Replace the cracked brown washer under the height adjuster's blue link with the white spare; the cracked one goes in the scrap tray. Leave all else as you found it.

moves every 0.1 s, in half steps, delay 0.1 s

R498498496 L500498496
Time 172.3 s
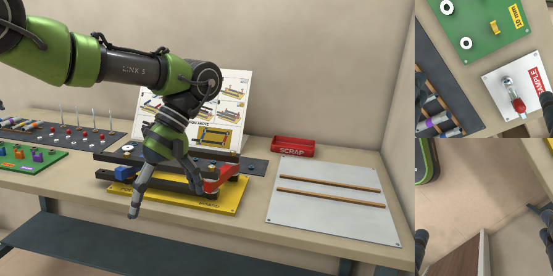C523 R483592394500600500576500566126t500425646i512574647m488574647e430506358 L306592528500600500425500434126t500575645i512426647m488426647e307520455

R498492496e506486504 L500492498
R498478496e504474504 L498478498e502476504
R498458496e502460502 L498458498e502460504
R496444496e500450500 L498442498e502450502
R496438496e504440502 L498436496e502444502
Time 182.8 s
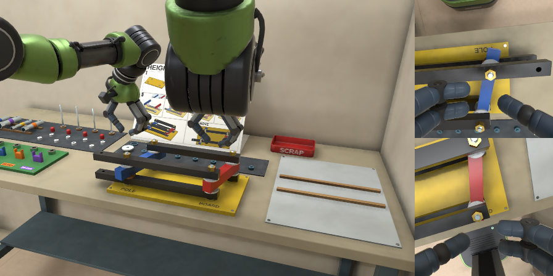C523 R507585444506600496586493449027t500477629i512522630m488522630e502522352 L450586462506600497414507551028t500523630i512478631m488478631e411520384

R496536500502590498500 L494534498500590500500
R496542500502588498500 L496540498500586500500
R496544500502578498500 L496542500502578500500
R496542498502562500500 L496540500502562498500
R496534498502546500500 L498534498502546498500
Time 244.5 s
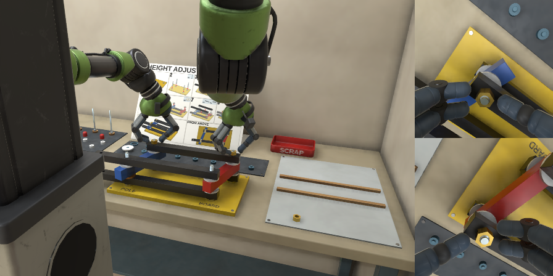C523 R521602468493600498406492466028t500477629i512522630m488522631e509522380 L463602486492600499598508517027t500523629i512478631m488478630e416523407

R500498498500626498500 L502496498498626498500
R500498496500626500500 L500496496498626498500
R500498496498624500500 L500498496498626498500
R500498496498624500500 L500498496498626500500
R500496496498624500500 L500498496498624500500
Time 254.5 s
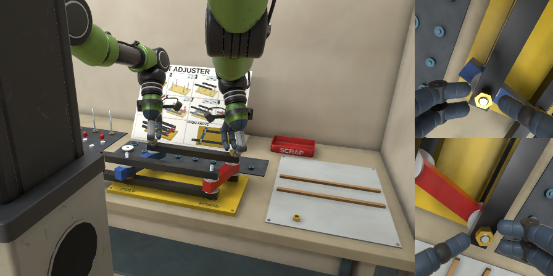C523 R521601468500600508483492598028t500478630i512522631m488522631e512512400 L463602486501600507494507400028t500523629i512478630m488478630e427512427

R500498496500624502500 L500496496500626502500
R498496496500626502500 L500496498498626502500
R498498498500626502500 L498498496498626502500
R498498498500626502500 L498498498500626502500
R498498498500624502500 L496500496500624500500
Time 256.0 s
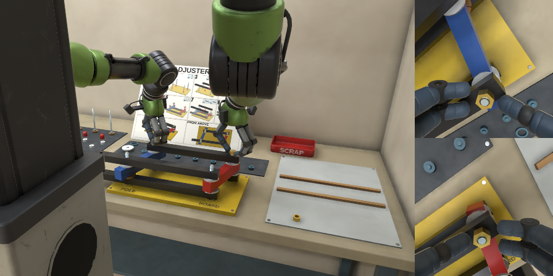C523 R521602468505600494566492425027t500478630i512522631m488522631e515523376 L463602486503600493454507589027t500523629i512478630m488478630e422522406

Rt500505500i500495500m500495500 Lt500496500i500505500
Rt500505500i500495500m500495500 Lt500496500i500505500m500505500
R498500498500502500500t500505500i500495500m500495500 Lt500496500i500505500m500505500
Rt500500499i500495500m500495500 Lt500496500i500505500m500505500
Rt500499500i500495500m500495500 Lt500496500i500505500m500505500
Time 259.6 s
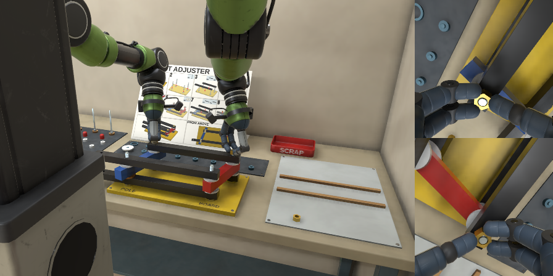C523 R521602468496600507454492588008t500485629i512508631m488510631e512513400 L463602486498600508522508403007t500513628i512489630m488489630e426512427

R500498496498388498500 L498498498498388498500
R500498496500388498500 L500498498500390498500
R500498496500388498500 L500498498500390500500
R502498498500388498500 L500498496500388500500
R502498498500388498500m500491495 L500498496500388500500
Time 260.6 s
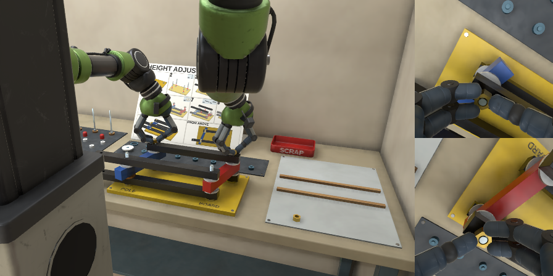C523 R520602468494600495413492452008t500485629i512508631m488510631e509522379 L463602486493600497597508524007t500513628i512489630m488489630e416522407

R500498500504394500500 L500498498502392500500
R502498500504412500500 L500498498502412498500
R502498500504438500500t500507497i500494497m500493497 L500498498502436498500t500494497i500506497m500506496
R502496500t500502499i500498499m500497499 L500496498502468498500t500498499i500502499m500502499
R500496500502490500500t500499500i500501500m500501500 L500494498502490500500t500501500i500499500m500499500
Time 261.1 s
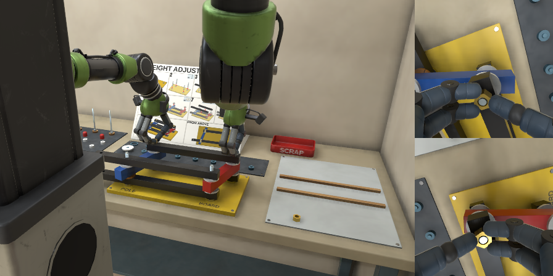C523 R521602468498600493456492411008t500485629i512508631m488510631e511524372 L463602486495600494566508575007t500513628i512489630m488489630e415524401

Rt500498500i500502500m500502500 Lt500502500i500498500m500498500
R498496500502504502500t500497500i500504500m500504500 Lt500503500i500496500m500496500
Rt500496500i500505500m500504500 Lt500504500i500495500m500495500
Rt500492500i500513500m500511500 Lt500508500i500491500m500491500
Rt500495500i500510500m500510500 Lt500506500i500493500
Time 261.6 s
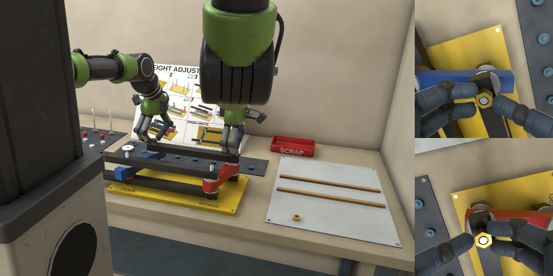C523 R521601468498600493459493409017t500480629i512513631m488514631e511524371 L463601486495600494563507578016t500518629i512484630m488485630e415524401

Rt500498500m500507500
Rm500502500 Lt500501500
Lt500500501
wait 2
R500498500500512500500 L500498500500514500500
R500498500500530500500 L500498500500532500500
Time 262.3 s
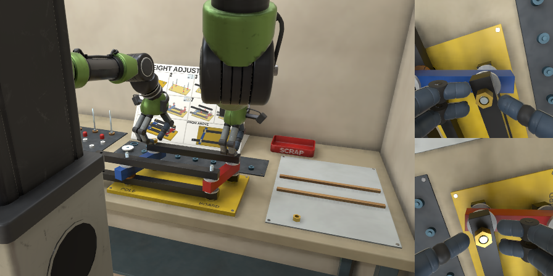C523 R521601468497600494459493409029t500477629i512522631m488522631e511524371 L463601486495600494563507578028t500523630i512478630m488478630e415524401

R500498500500562500500 L500498500500564500500
R500498500500592500500 L500498500500592498500
R500498500500612498500 L502496500500612498500
R502496500500622498500 L502496498500622498500
R502496500500624498500 L502498498500626498500
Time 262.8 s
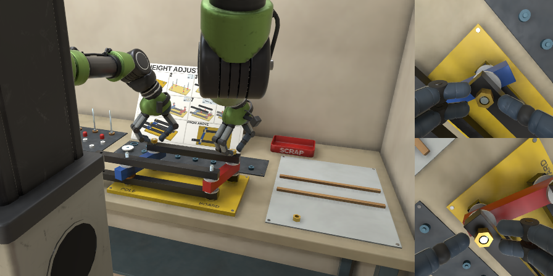C523 R520601468494600495418492443029t500477629i512522631m488522631e510523375 L463601486492600497594508534027t500523630i512478630m488478630e415523404

R502498498500626498500 L502498498500626498500
R500498498500626498500 L502498498498626498500
R500498498500626498500 L502498498498626498500
R500498498500624498500 L500498498498626498500
R500498498500624500500 L500496498498626500500
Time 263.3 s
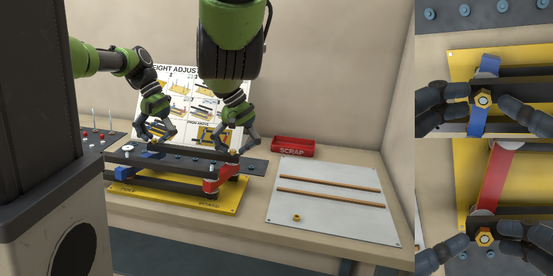C523 R520601468493600503404493528029t500477629i512522631m488522631e509519387 L463601486493600504585508448027t500523630i512478630m488478630e419519415

R500498496498624500500 L500496496498626500500
R500496496498624500500 L500496496498626500500
R500496496498624500500 L498498496498626500500
R500496496500624500500 L498498496498624500500
R500498496500626502500 L498498496498624502500
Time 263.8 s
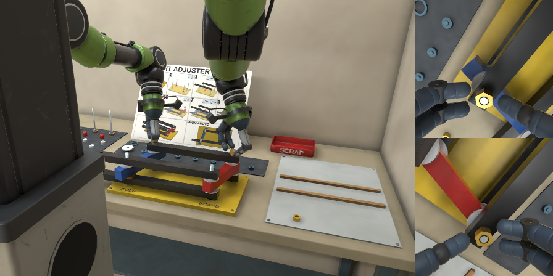C523 R520601468497600507453493588029t500477629i512522631m488522631e511513399 L463601486499600508521508403028t500523630i512478630m488478630e425513426

R500498496500626502500 L498496496500626502500
R500498496498624502500 L500496496500626502500
R500498498498624502500 L500498496500626500500
R498498498500624502500 L498498496500626502500
R498498496500626500500 L498498498500626502500
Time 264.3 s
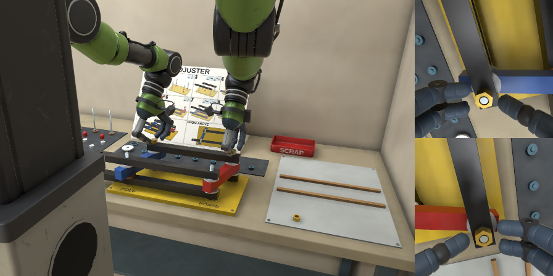C523 R520601469504600506546492588029t500477629i512522631m488522631e516512401 L463601486506600505431508428028t500523630i512478630m488478630e431510427

R498498496500626500500 L498498498500626502500
R498498498500624502500 L498498498500626502500
R498498498502624502500 L498498498500626502500
R498498498502624502500 L498498498500626502500
R498498496502624502500 L498500498502626500500
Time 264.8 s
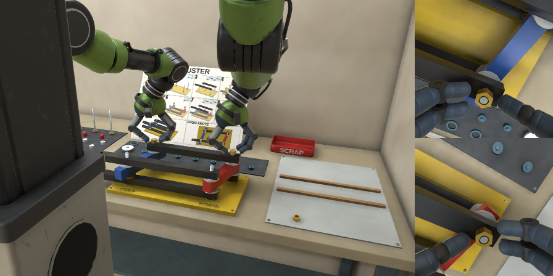C523 R521601469508600501598492520029t500477629i512522631m488522631e518517391 L463601486507600499401507510028t500523630i512478630m488478630e430515419

R500500496502624500500 L498500498502626500500
R500500496502624500500 L498500496502626500500
R498500498502620500500 L500500496502620500500
R498498498502598502500 L498500498502598500500
R498498500502572500500t500504500i500495499m500495499 L498498498502570500500t500496500i500504500m500504500
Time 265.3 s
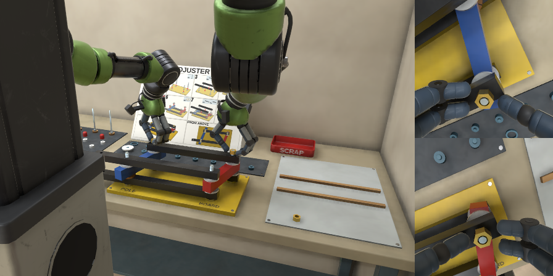C523 R521601468506600495578492438029t500477629i512522631m488522631e516522379 L463602486504600493444508583028t500523630i512478630m488478630e423521408

R500498500502542500500t500505500 L498498500502540500500t500495500i500505500m500505500
Rt500505500i500495500m500495500 Lt500495500
Rt500505500i500495500m500495500 Lt500495500i500505500m500505500
Rt500505500i500495500m500495500 Lt500495500i500505500m500505500
Rt500505500i500495500m500495500 Lt500495500i500505500m500505500
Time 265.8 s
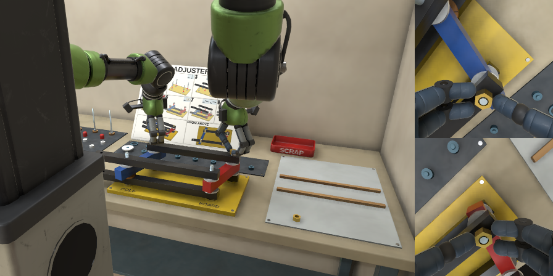C523 R521601468504600494560493420016t500483629i512515631m488516630e514524375 L463602486502600493466507594015t500517630i512484630m488484630e420523404

Rt500499500i500495500m500495500 Lt500499500i500505500m500505500
Ri500495500m500500501 Lt500501500i500500501m500505500
Ri500495500m500501500 Lt500497498i500501499m500501499
Ri500495500 L500500498500502500500t500492496i500503498m500502498
R498500498i500495500 Lt500490495i500505497m500503498
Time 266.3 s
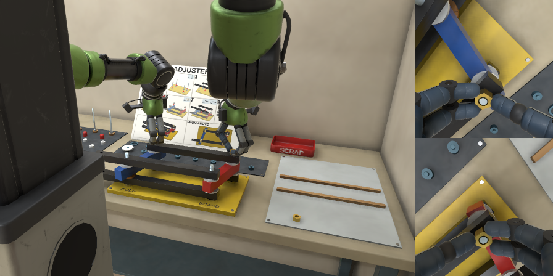C523 R521601468504600495560493421012t500483630i512509631m488513631e514524374 L463602486502600493465507594010t500515630i512487631m488489630e420523404

Rt500503498i500498498m500497498 L500498498t500492496
Rt500505497i500498497m500495498 Lm500504498
hold
R498498498500498500500t500505498i500497498 L498498498500498500500t500493496m500505498
R498498498500488500500t500505498i500496498m500496498 L498498498500488500500i500506497
R498498498500472500500t500506497i500495497m500495498 L498498498500472500500m500505497
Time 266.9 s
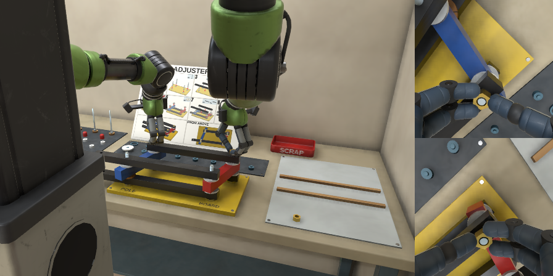C523 R521602468504600494560493421009t500484628i512508630m488512630e514524374 L463602486502600493466507594008t500513629i512488630m488488630e420523404

R500498498500444500500 L498498498500444500500
R500498498500418500500 L500498498500418500500
R500498500500400500500 L500498498502400500500
R498496500500392502500 L500498500502392500500t500492495
R498496498500390502500 L500498498500390502500t500491495i500507497m500506497
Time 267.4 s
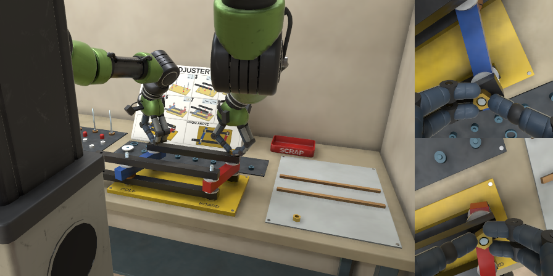C523 R521602468507600497587492451008t500485628i512508630m488512630e516522379 L463602486505600494432508573007t500513629i512488630m488488630e424521408

R498496498500388502500t500507497i500494497m500494497 L500498498500390502500t500490494i500507496
R498498498500388502500t500508496m500493496 L498496498500388502500
R498498498498388500500i500493496m500492496 L498498498500388502500m500507496
R498498498498388500500 L498498498498388502500
R498496498498388500500t500508496 L498496498498388500500
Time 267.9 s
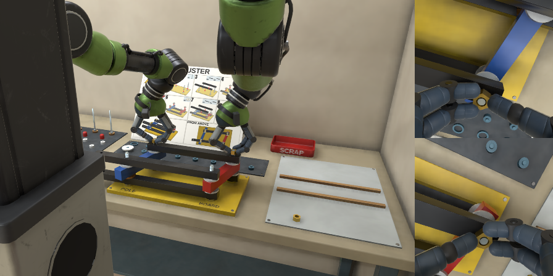C523 R521602468508600502598492520008t500485628i512508630m488512630e518517391 L463602486507600500401507511007t500512629i512488630m488488630e430515418

R498496498498390502500 L498496498498388500500
R498496496498390500500 L498496498498388500500
R498496496498388500500 L498496498498388500500
R498496496498388500500 L498496498498388500500
R498498496498388500500t500507497i500494497m500493496 L498496496498388500500
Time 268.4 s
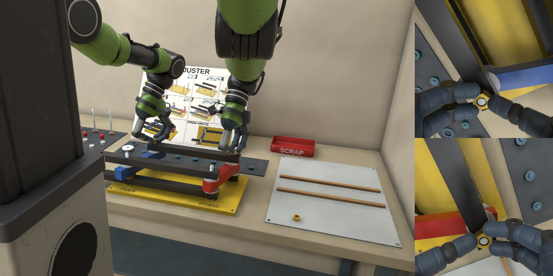C523 R521602469504600507547492588008t500485628i512508630m488512630e516512400 L463602486505600505428507431007t500512629i512488630m488488630e432510427

R498498496498388500500t500508496i500493497m500492496 L500496496498388500500
R498498496498388500500i500493496 L500498498500388500500
R500498496498388500500i500494497 L500498498500388498500
R500498496498388498500t500507497m500493496 L500498498500388498500
R500498496500390498500t500506497i500495497 L500496498500388498500
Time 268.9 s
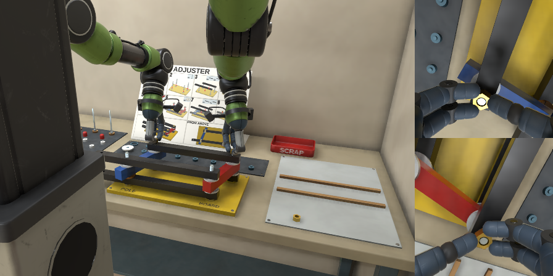C523 R521602469498600507478492597008t500485628i512508630m488512630e512512401 L463602486500600508491507401007t500512629i512488630m488488630e428511428

R500498496500390498500m500494496 L498498498500388498500
R500498498500388498500m500493496 L500498498500388498500
R500498498500388498500t500508496i500494497m500492496 L498496498500388498500
R500498498500388498500t500509495i500493496m500491495 L498496498500388498500
R500498496500388498500 L500498498500386496500
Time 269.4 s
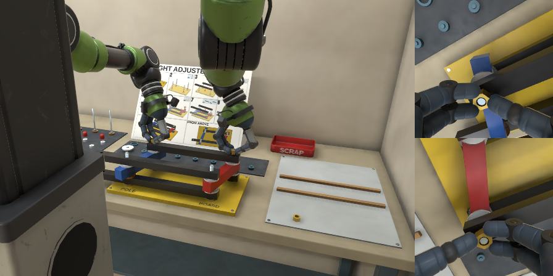C523 R520601469493600504411492546008t500485629i512508630m488512630e509517392 L463602486494600505570508429007t500512628i512488630m488488630e421517420

R502498496500388498500 L500498498502386496500
R502498496500388498500 L500498498502388498500
R500498498500388498500 L500498498502388498500
R500498498502388498500 L500498498502388498500
R500498498502388500500 L500496498502388498500
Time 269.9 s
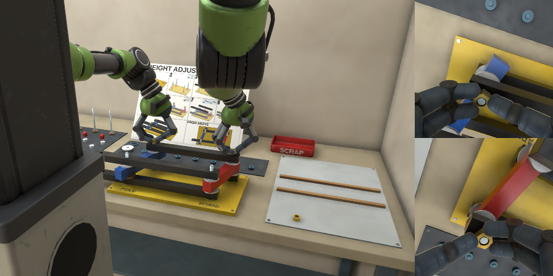C523 R520601468493600497405493468008t500485628i512508631m488512630e509522381 L463602486492600499600508500007t500512628i512488630m488488630e416522410

R500498498502388500500 L500496498504388498500
R500498498502394500500 L500496500504392498500
R500496500502412498500 L502496500504412498500
R502496500504438498500t500506497i500495497m500493496 L502496500504436498500t500493496i500506497m500505497
R500496500t500502499i500498499m500498499 Lt500498499i500502499m500502499
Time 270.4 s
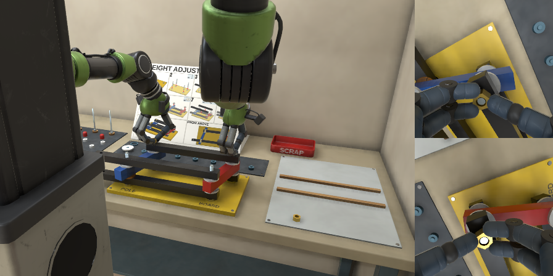C523 R520601468497600493453492412008t500485628i512508630m488512630e511524372 L463601486494600494572508569007t500512628i512488630m488488630e415524402

R500494498502490500500t500499500i500501500m500501500 L500494500502490500500t500501500i500499500m500499500
Rt500498500i500502500m500502500 Lt500502500i500498500m500498500
Rt500497500i500504500m500503500 Lt500503500i500497500m500497500
Rt500496500i500504500m500504500 Lt500504500i500496500m500496500
Rt500493500i500514499m500508500 Lt500509500i500492500m500492500
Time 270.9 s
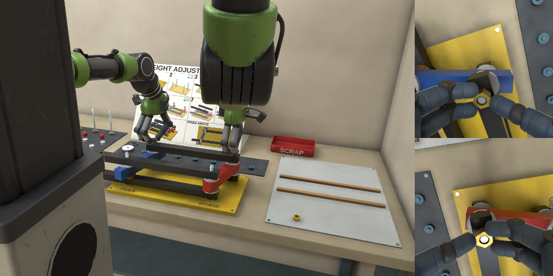C523 R521601468498600494465493406012t500483629i512510631m488514631e511525371 L463601486495600494563508578012t500515629i512486630m488486630e415524401

Rt500496501i500511500 Lt500508500i500494500
Lt500505500
Rt500499500i500502500
R500498500500502500500 L500498498502502500500
R500498500500512500500 L500498498502514500500
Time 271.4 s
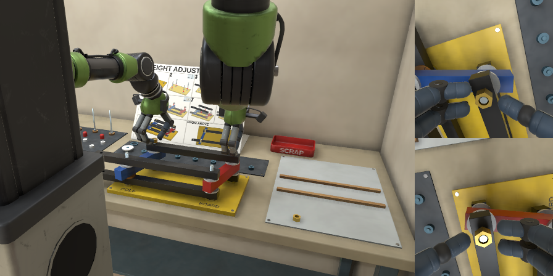C523 R521601468498600494465493407028t500478630i512522631m488522631e511525371 L463601486495600494563508577027t500523629i512479631m488479630e415524401

R500498500500524500500 L500498498500530500500
R500498498500550500500 L500498498500562500500
R500498500500572500500 L500498498500592500500
R500496500500590500500 L500498498500612498500
R500496500500598500500 L502496500500622498500
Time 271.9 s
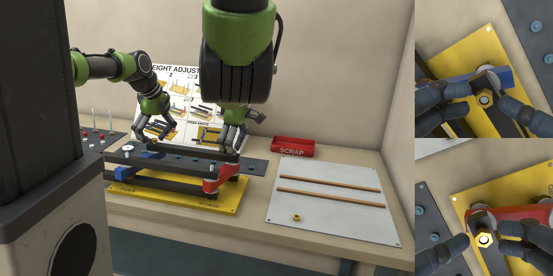C523 R521601468496600494444493417028t500477629i512522630m488522631e511524373 L463601485493600496582508556028t500523629i512479631m488478630e415524402

R500498500500600498500 L502496500498624498500
R500498500500600498500 L502496500500626498500
R502498498500600498500 L502498498498626498500
R502498498500600498500 L500498498498626498500
R500498498500600498500 L500498498498626498500
